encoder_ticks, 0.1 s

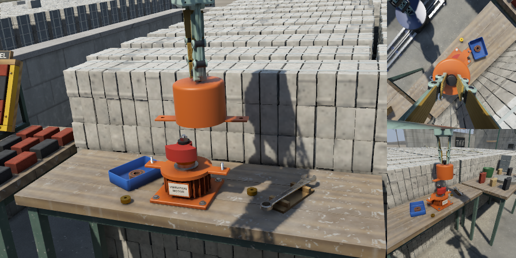R joints 7 49 55 0 77 48, 1008 -117 1166, -1 -1 -100, 82 58 -1, 32. Torso joints 149. Camera -12 -505 1402, 87 35 -34, 35 -93 -7
2124,2603,2671,2043,2921,2597,32,149

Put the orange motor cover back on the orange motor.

2099,2602,2671,2050,2918,2648,0,149
